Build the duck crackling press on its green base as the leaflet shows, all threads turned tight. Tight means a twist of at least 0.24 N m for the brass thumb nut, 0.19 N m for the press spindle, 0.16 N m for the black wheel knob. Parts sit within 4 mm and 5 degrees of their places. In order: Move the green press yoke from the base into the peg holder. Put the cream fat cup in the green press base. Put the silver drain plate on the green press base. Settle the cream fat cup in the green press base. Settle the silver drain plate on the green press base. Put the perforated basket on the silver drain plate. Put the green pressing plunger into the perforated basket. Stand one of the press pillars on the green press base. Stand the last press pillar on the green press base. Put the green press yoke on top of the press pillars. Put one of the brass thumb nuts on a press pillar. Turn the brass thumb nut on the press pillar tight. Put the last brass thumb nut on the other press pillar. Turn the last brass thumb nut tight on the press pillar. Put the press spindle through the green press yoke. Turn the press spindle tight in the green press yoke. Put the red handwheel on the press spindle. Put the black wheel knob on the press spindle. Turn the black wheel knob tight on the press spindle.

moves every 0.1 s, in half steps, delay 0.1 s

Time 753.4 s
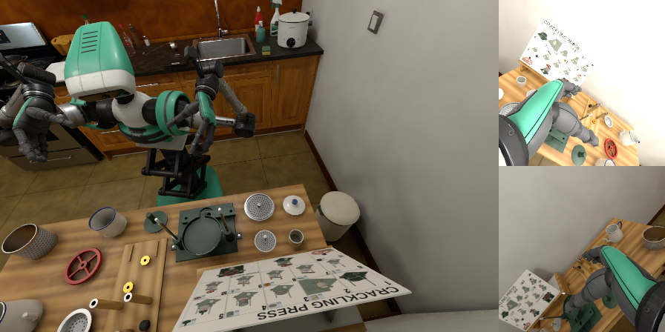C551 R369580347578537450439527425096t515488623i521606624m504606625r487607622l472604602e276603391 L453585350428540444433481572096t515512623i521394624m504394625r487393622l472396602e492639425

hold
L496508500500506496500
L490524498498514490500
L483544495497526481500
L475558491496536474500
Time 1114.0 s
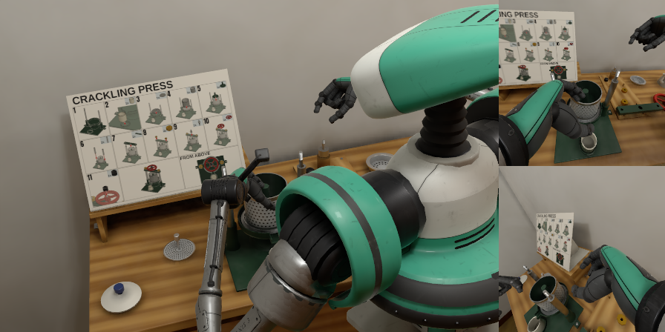C533 R535665558430559460446493584025t515519624i515574626m507543574r490540566l479539559e652656511 L496687505553580528539507408059t515490624i523416625m506416625r490460566l479461559e470687392

R521486521481520517500 L621494526486510524500
R513490514487514511500 L619502533487510523500
L612516542488510521500
R503498504499502502500 L604532547490508517500
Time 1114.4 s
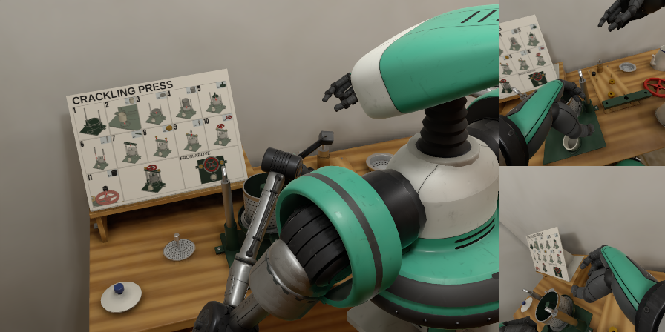C533 R539661563417543465461500592025t515519624i515574626m507543574r490540566l479539559e657653508 L521686510539591517531505405059t515490624i523416625m506416625r490460566l479461559e475690414

L591552554493506512500
L582566558496504511500
L571576561498504508500
L564582561497504505500
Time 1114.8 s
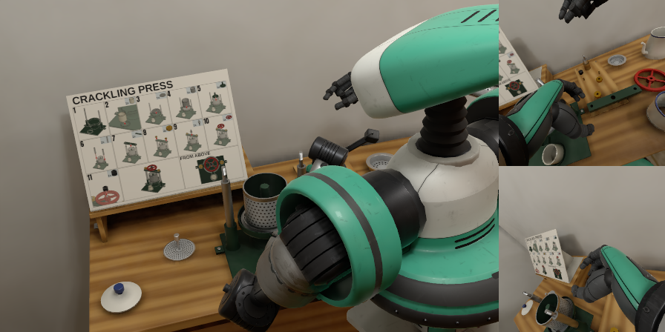C533 R540661564416542466462500593025t515519624i515574626m507543574r490540566l479539559e658653507 L540696520529595510526502403059t515490624i523416625m506416625r490460566l479461559e487690430

L557588562498502503500
L554588560500500504500
L544580552501500503500e534490533
Re502492501 L534566542500502500500e514478536
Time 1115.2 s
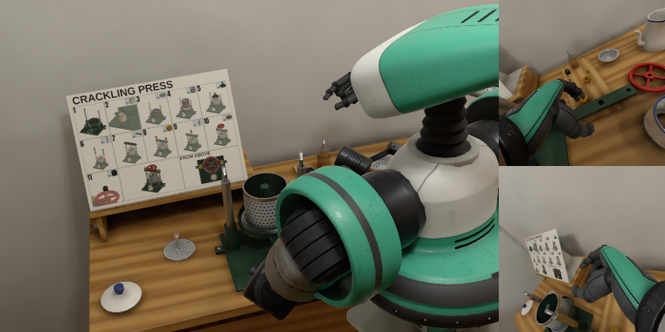C533 R540661563416543466462500593025t515519624i515574626m507543574r490540566l479539559e658653507 L553714533525597507524501403059t515490624i523416625m506416625r490460566l479461559e498690438

L521550532500500500500e500476532
L512534520e497480526
L504518509e496490511
hold
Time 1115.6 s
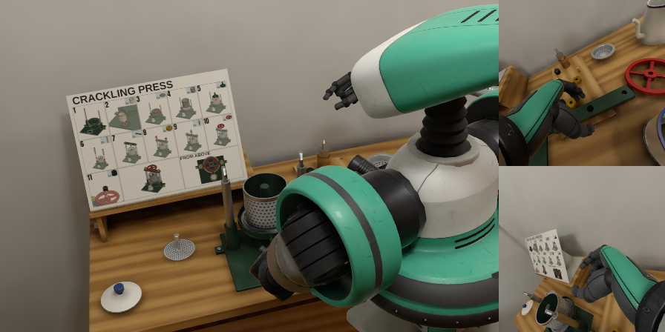C533 R540661563416543466462500593025t515519624i515574626m507543574r490540566l479539559e658652508 L559725540523597506523501403059t515490624i523416625m506416625r490460566l479461559e500685445

L500500500
hold
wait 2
L500502500t500499500
L502510505t500498500i500501500m500501500e495492509
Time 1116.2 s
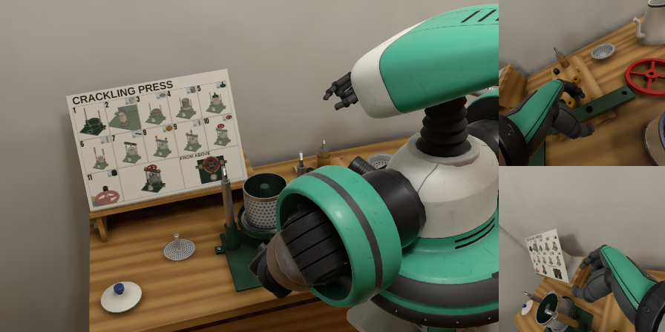C533 R540661563416543466462500593025t515519624i515574626m507543574r490540566l479539559e658652508 L559725540524597507523501403059t515490624i523416625m506416625r490460566l479461559e500685445

L503520511t500490500i500505500m500505500r500500499l500500499e493484517
L502528513t500498500i500502500m500502500r500500499l500501500e494480519
L504532509t500493500i500504500m500504500e496482519
L504526505t500502500i500501500m500501500r500500501e497488514
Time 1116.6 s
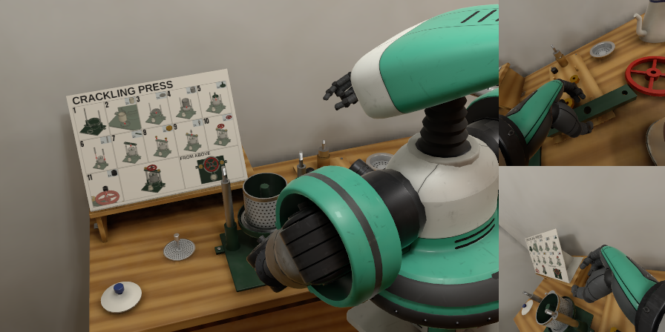C533 R540661563416543466462500593025t515519624i515574626m507543574r490540566l479539559e658652508 L560729542524597507523501403050t515484625i523419625m506419625r490460565l479461559e499682448

L503518502t500502500e498492508
L503510499e500496504
hold
hold
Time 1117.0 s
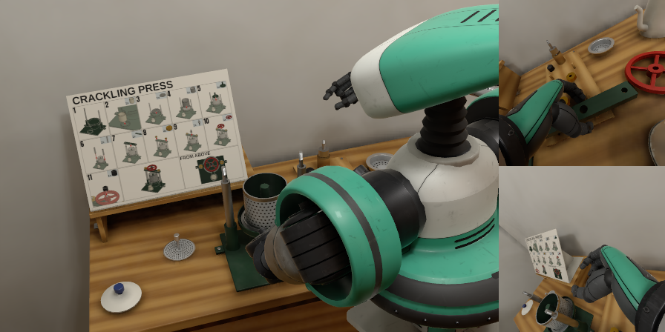C533 R540661563416543466462500593025t515519624i515574626m507543574r490540566l479539559e658652508 L560734543524597507524501403051t515486625i523420625m506420625r490460566l479461560e499680450

hold
Lt500497500i500503500m500503500
Lt500492500i500508500m500508500
Lt500488500i500512500m500512500
Lt500489500i500512500m500512500
Lt500491500i500505500m500505500
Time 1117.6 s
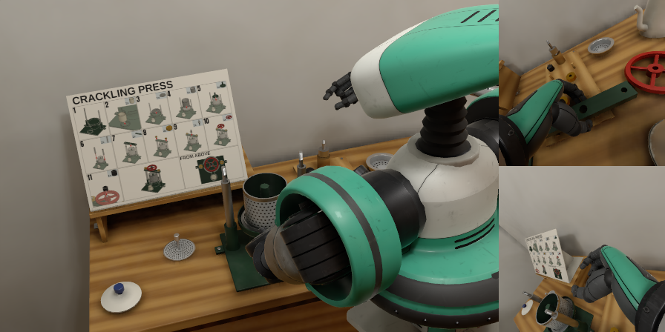C533 R540661563416543466462500593025t515519624i515574626m507543574r490540566l479539559e658652508 L560734543524597507524501403037t515480625i523428626m506427625r490460566l479461560e499680450

Lt501495499i500503499m500502499r500500499
Lt502483495i499508497m499507496r500500497l500499498
Lt503472490i498514495m499513494l501500497
Lt503470489i498516495m499515494r500500497l501499497
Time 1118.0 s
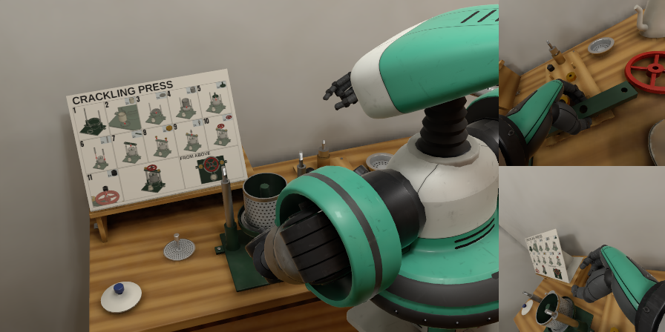C533 R540661563416543466462500593025t515519624i515574626m507543574r490540566l479539559e658652508 L560734543524597507524501403031t515476624i524430625m506430625r490460564l479461558e499680450

Lt503470490i498517496m500516495r500500497l501499497
Lr500500497
Lr500500497l500500498
Lr500500497l500500498
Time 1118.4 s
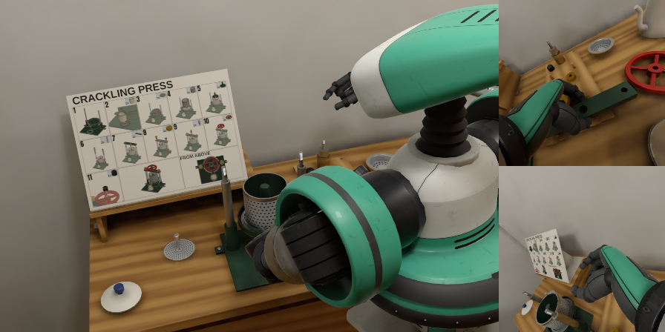C533 R540661563416543466462500593025t515519624i515574626m507543574r490540566l479539559e658652508 L560734543524597507524501403030t515476624i523431626m507431625r490460561l479460555e499680450

L500494500
L500470500t503469489m499515494r500499497l500499498e483480514
L499438497e464456528
L488408480e443448521
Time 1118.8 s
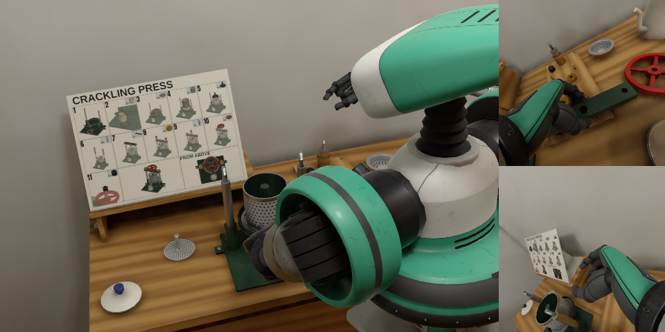C533 R540661564416543466462500593025t515519624i515574626m507543574r490540566l479539559e658652508 L560730543524597507524501403030t515476624i523431626m507431625r490459558l479460553e498679451

L475390459r499499499l500499499e433460501
L468380447e434468491
L465380448e440470489
L459382454r500498499e444466489
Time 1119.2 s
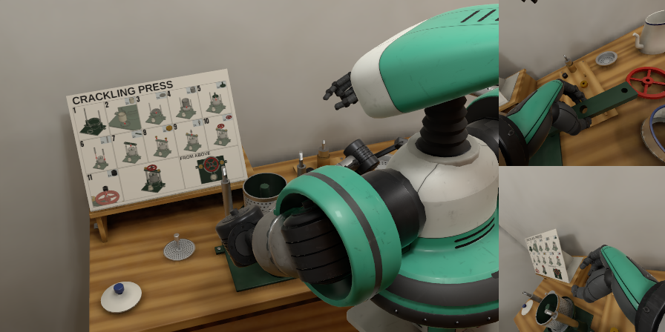C533 R540661563416543466462500593025t515519624i515574626m507543574r490540566l479539559e658652508 L555708535524597508524502403030t515476624i523431626m507431625r490458557l478458551e485671452

L452384459e449462490
L441386469
L432390478e456470484
R499500497 L418398491
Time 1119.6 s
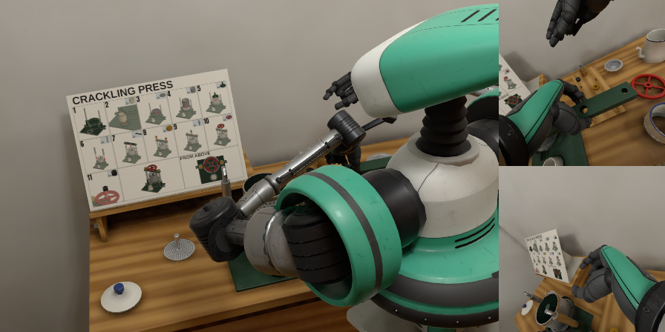C533 R540661564416542466462500593025t515519624i515574626m507543574r490540566l479539559e658652508 L545686527524597507524502403030t515476624i523431626m507431625r490457556l478458551e474663450

L405410502
L391430510
L381452511500498500500
L374476512
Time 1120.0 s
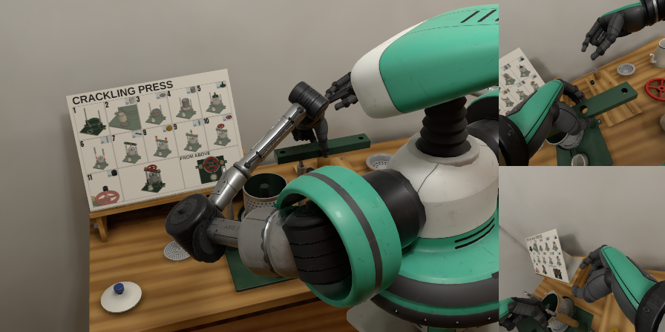C533 R540661563416543466462500593025t515519624i515574626m507543574r490540566l479539559e658652508 L525670528524597507523501403030t515476624i523431626m507431625r490457556l478458551e464658445

L375492510
L389506509501500498500
L409512511
L435512509
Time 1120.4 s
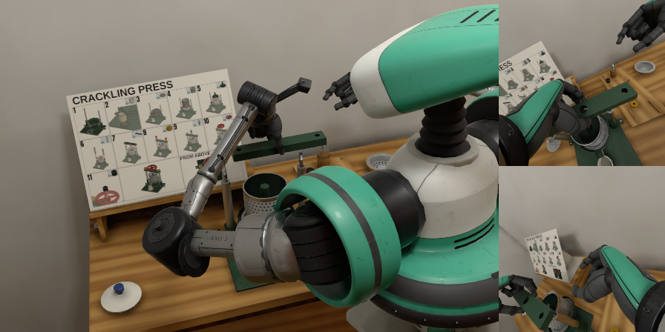C533 R539661563416543466462500593025t515519624i515574626m507543574r490540566l479539559e658652508 L501669530525596507524501403030t515476624i523431626m507431625r490457556l478458551e456656435

L455506507
L478502502
hold
hold
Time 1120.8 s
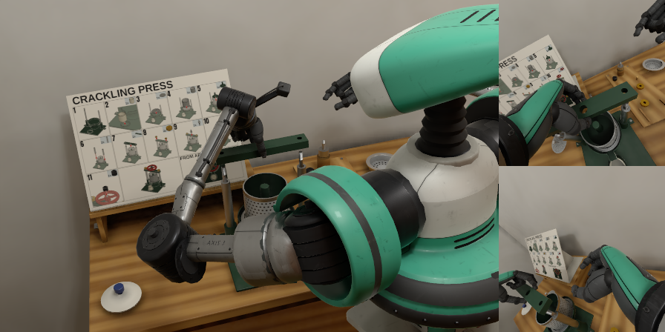C533 R540661563416543466462500593025t515519624i515574626m507543574r490540566l479539559e658652508 L492671532525596508524501403030t515476624i523431626m507431625r490457556l478458551e454657431

hold
L500498500
hold
hold
L501496498
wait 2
L500498496
L503502490e495496493
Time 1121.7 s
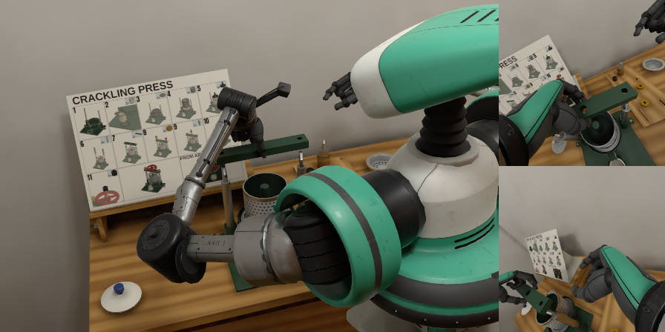C533 R540661563416543466462500593025t515519624i515574626m507543574r490540566l479539559e658652508 L492671532525597508524502403030t515476624i523431626m507431625r490457556l478458551e454657431

L505506487
L503508486498500499500
L501510489
L502508497
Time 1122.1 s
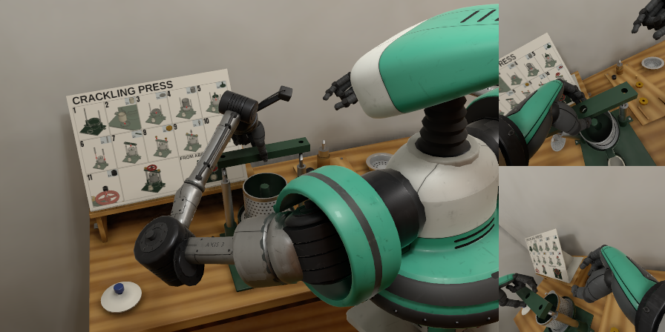C533 R540661563416543466462500593025t515519624i515574626m507543574r490540566l479539559e658652508 L493673530525597507524501403030t515476624i523431626m507431625r490457556l478458551e453657429

L500506500
L500506500
hold
hold
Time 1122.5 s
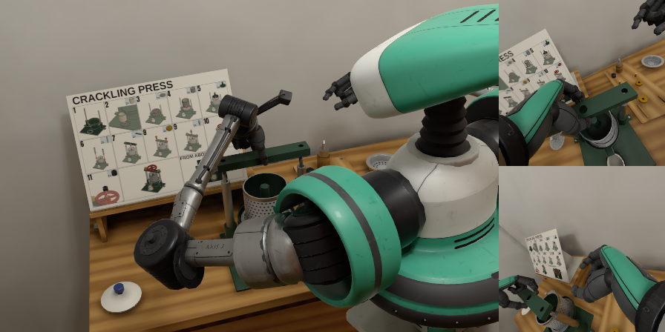C533 R539661563416543466462500593025t515519624i515574626m507543574r490540566l479539559e658652508 L493675529525596507524501403030t515476624i523431626m507431625r490457556l478458551e453658428

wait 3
L501500498
L501506498
L501512498
L500514500
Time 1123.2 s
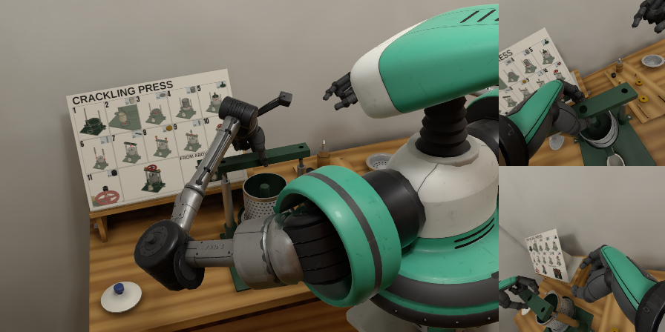C533 R540661563416543466462500593025t515519624i515574626m507543574r490540566l479539559e658652508 L493676529525596507524501403030t515476624i523431626m507431625r490457556l478458551e453658428

L500512500
L500510500
L501508498
L501506498
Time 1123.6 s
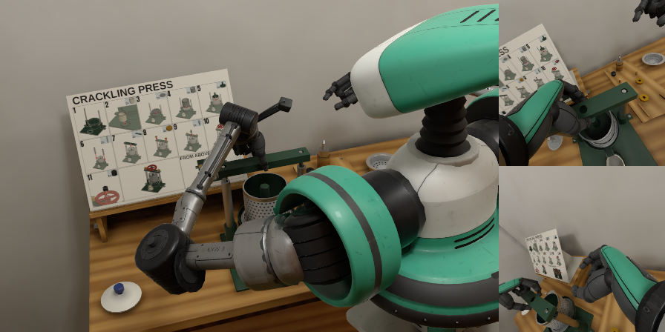C533 R540661563416543466462500593025t515519624i515574626m507543574r490540566l479539559e658652508 L493679529525596507524501403030t515476624i523431626m507431625r490457556l478458551e454659427

hold
L501504498500500500500
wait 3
L500504500
L499504502
L497504501
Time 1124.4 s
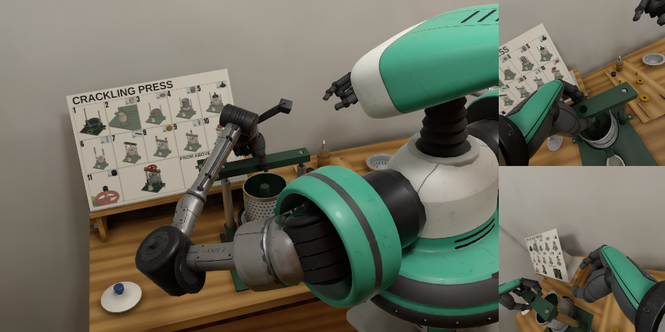C533 R540661563416543466462500593025t515519624i515574626m507543574r490540566l479539559e658652508 L493679529525596508524501403030t515476624i523431626m507431625r490457556l478458551e454660427

hold
L497504498
hold
L499504497
L501504498
L503504499
L502504501
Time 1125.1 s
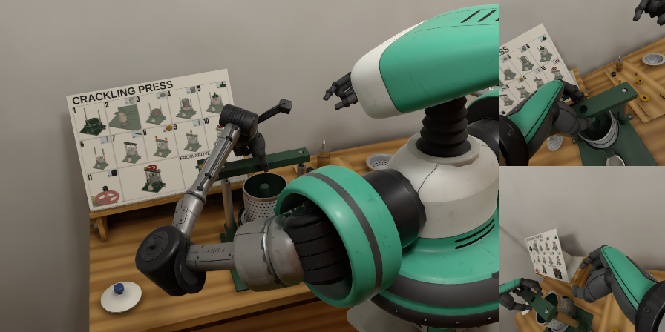C533 R540661563416543466462500593025t515519624i515574626m507543574r490540566l479539559e658652508 L493679529525596508524501403030t515476624i523431626m507431625r490457556l478458551e454660427

L501504503
L498504503
L499504502
L498504499
hold
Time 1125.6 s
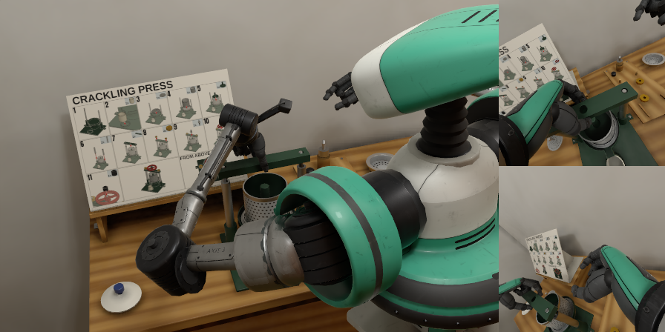C533 R540661563416543466462500593025t515519624i515574626m507543574r490540566l479539559e658652508 L493679529525596508524501403030t515476624i523432626m507431625r490457556l478458551e454660427

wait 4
L498504499
L497504498
L497504496
L498504495
L501504494
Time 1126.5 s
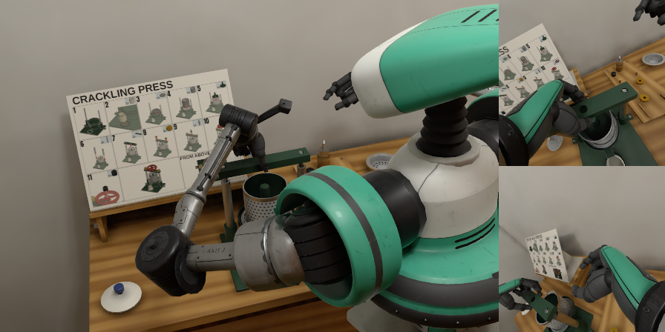C533 R540661563416543466462500593025t515519624i515574626m507543574r490540566l479539559e658652508 L493680529525596507524501403030t515476624i523432626m507431625r490457556l478458551e454660427

L504496497
L504494500
L504494505
L500496504
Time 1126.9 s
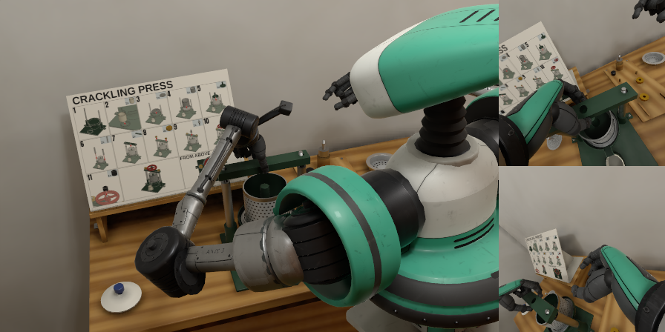C533 R539661563416543466462500593025t515519624i515574626m507543574r490540566l479539559e658652508 L493680529525596507524501403030t515476624i523431626m507431625r490457556l478458551e454660426

L498496503
L498496499
L499496497
hold
hold
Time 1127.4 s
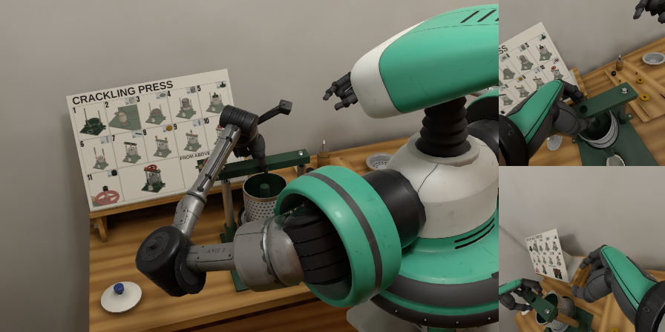C533 R540661563416543466462500593025t515519624i515574626m507543574r490540566l479539559e658652508 L493680529525596507524501403030t515476624i523432626m507431625r490457556l478458551e454660427

hold
L499498497
L499502497
L501506498
L500508500
L500508500
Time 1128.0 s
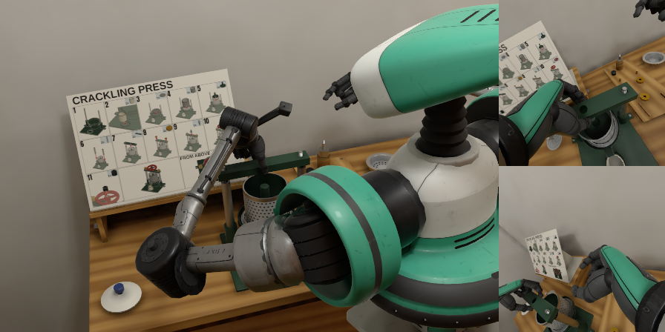C533 R540661563416543466462500593025t515519624i515574626m507543574r490540566l479539559e658652508 L493681529525596507524501403030t515476624i523432626m507431625r490457556l478458551e454660426

L501508498
L501508498
L501506498
L500506500
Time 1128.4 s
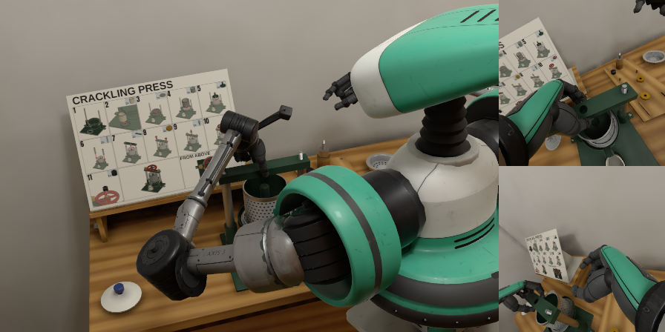C533 R540661563416543466462500593025t515519624i515574626m507543574r490540566l479539559e658652508 L493683529525596507524501403030t515476624i523432626m507431625r490457556l478458551e454661426

L500506500
L500508500
L500496500
hold
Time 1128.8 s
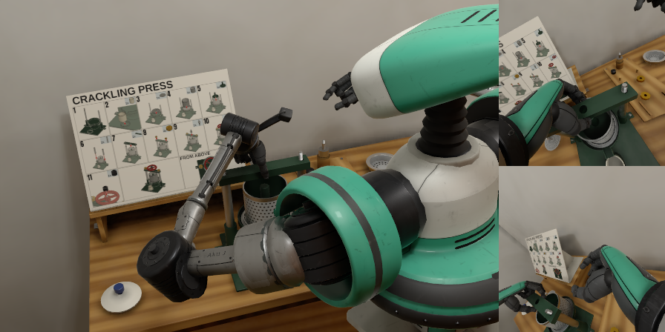C533 R540661563416543466462500593025t515519624i515574626m507543574r490540566l479539559e658652508 L493684529525596508524502403030t515476624i523432626m507431625r490457556l478458551e454662426

hold
hold
hold
hold
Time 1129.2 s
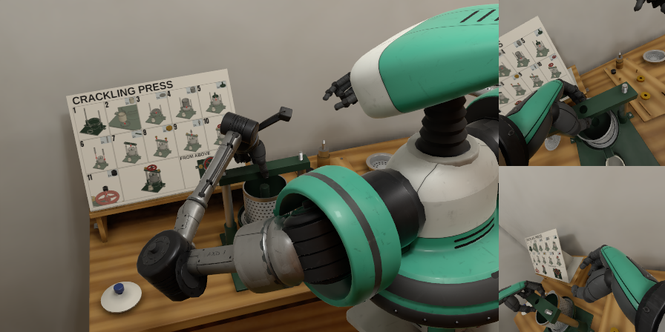C533 R540661563416543466462500593025t515519624i515574626m507543574r490540566l479539559e658652508 L493684529525596507524501403030t515476624i523432626m507431625r490457556l478458551e454662426

L501500498t502481495i499510497m499509497
Lt500497500i500502500m500502500
Lt500501500i500499500m500499500
Lt500501500i500498500m500499500
L500500500t500501500i500498500m500498500
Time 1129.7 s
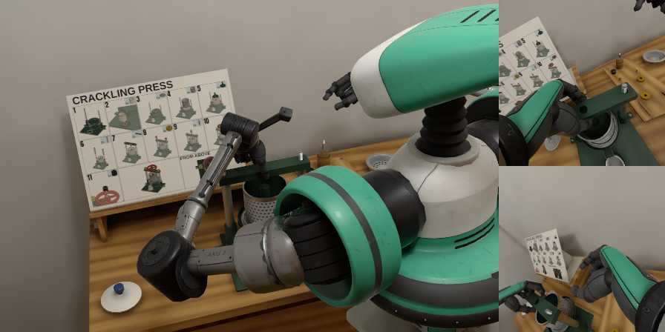C533 R540661563416543466462500593025t515519624i515574626m507543574r490540566l479539559e658652508 L493684529525596508524501403033t515478625i523431626m506430626r490457556l478458551e454662426

Lt500502500i500498500m500498500
Lt500507500i500493500m500493500r500502502l500501502
Lt500509500i500491500m500491500r500501504l501502503
Lt500506500r500503504l501502505
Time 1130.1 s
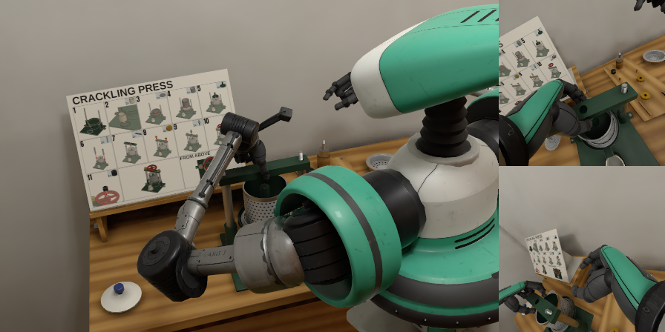C533 R540661563416543466462500593025t515519624i515574626m507543574r490540566l479539559e658652508 L493684529525596507524501403043t514483625i523425626m506425626r490458557l478459552e454662426

Lr500501505l500500504
Lr500500504l500500503
Lr500500504l500500503
Lr500500502
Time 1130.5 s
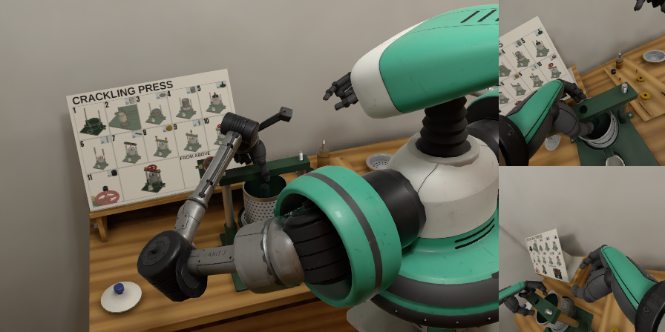C533 R540661563416543466462500593025t515519624i515574626m507543574r490540566l479539559e658652508 L493684529525596507524501403053t514487625i523420626m506419626r490459563l478460557e454662426

Lr500500502
Lr500500502
Ll501501501
hold
Ri500501500
Rt500494501i501507501m499500508
Rt500484502i503518502m498508529
Rt500474500i505526499m499535546
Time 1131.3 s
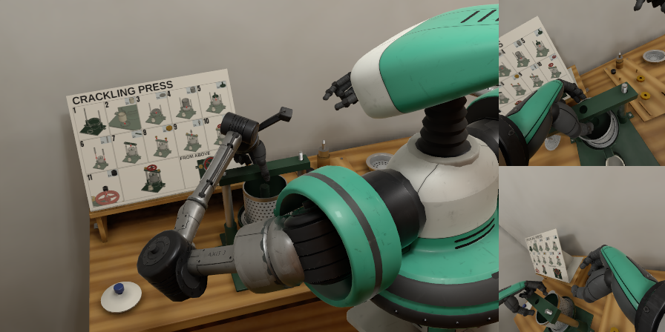C533 R540661563416543466462500593027t515518624i515576626m506543576r490540566l479539559e658652508 L493684529525596507524501403053t514487625i523420626m506419626r490460566l479461560e454662426

Rt500475498i506523497m500557541
Rt500484497i506513497m501547522
Rm502529504
Rm501514499
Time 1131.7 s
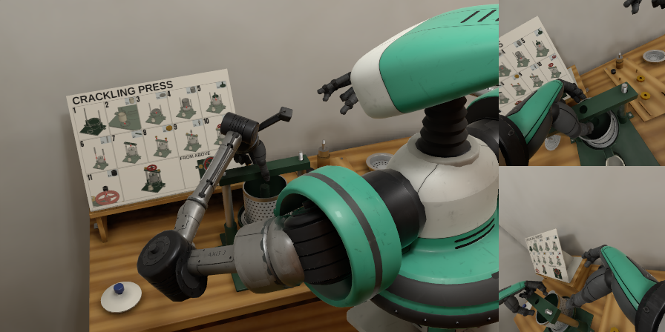C533 R540661563416543466462500593093t515490624i522604625m505593626r490540566l479539559e658652508 L493684529525596507524501403053t514487625i523420626m506419626r490460566l479461560e454662426

hold
R502508501502500497500t500504501i500493501m500494500 L499494497
R506530506508496486500t500509501i500487501m500488500 L497482496
R510556510515494474500t500513501i500486500m500488500 L495466493
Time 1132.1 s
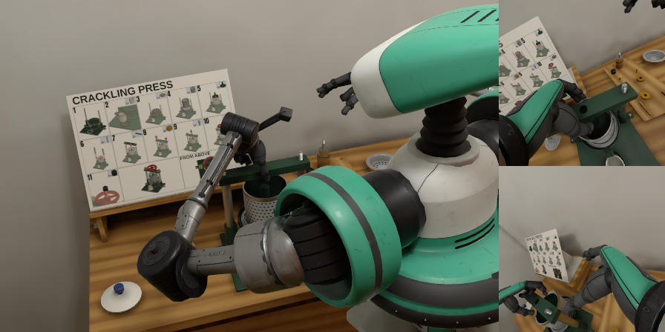C533 R540662563417543466462500593096t515489623i524603625m506604625r490540566l479539559e658652508 L493684529525596507524501403053t514487625i523420626m506419626r490460566l479461560e454662426

R513580514522492462500t500513500i500489500m500489500 L492452486
R516598516525490455500t500512500i500490500m500488500 L481450480502498497500
R516606516527488451500t500506500i500494500m500495500 L461464480506496490500
R516608516528488449500t500506500i500495500m500495500 L437478478511492481500
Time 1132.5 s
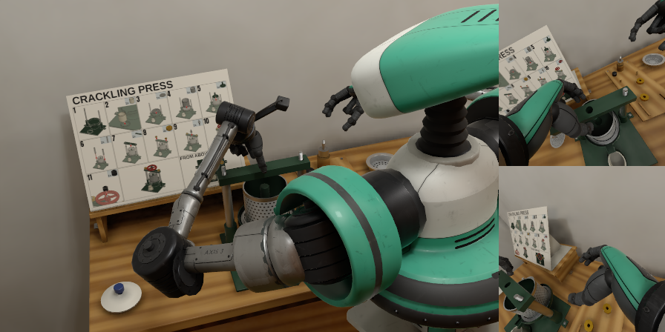C533 R543678566432567469456498590068t515505624i524587625m506588625r490540566l479539559e655654509 L491675527526596508525502403053t514487625i523420626m506419626r490460566l479461560e452659425

R515606515530488450500t500503500i500499500m500499500 L410482472515488469500
R515606515529490452500t500509500i500497500m500495500r500500498l500500499 L392482464520484461500
R515608515529490452500t500502500i500499500m500498500r499500500l501500500 L385486461523482455500
R513604514526490453500t500506500i500496500m500496500r500500499 L386494459525482452500
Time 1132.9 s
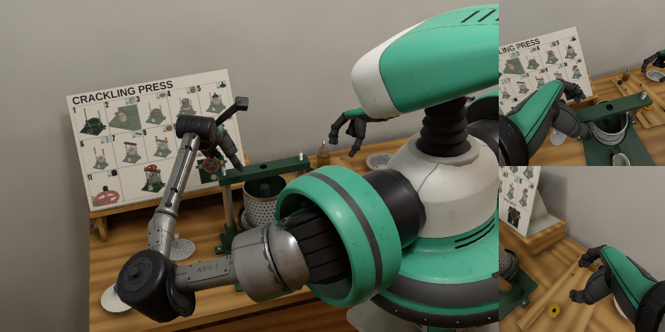C533 R547702570463591480447497585057t515511624i524582625m506583625r490540566l479539559e650659511 L474671522543588520533505406053t514487625i523420626m506419626r490460566l479461560e448659409

R512592511523490458500t500498500i500501500m500501500r500500501l500500501 L386504459526480450500e504504415
R509574509521492466500m500501500 L385514461526478450500
R508554507515496477500 L386522461527478451500
R505534503509498484500 L388530462527480451500
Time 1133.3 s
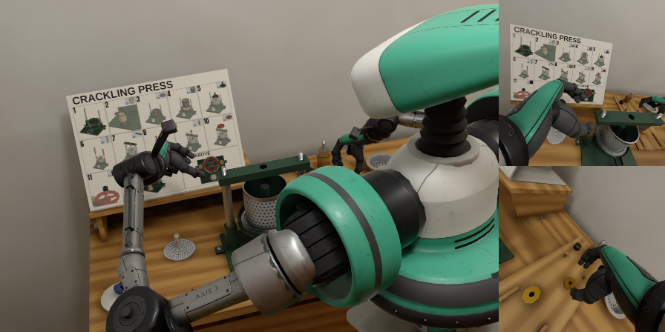C533 R551722573492600495441500581054t515513624i524581625m506582625r490540566l479539560e643665513 L451670514566563542549508413053t514487625i523420626m506419626r490460566l479461560e449661392

R502516501 L390536463525480452500
L398538466523482455500
L414534470520486465500
L431526475514490476500
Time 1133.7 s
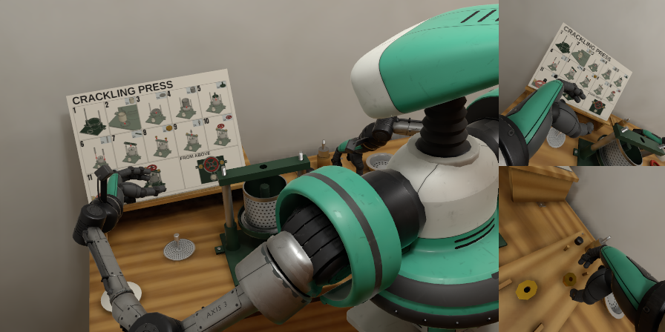C533 R551726574499600499440501580055t515512624i524582625m506582625r490540566l478539560e641667513 L428675507574529561562504422053t514487625i523420626m506419626r490460566l479461560e455670389

L452518483509494484500
L469510490506496490500
hold
L497500498
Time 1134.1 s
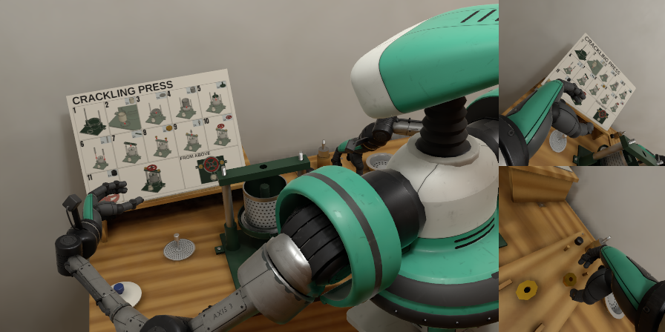C533 R551726574499600499440501580055t515512624i524582625m506582625r490540566l478539560e641667513 L417679503574514566567501426053t514487625i523420626m506419626r490460566l479461560e457674394

hold
hold
R500510496501502498500t500504500i500496500m500495500
R498522492i500498500m500498500l500500499
R497532489500502500500t501511499i500495500m500495499r500500498l500501498
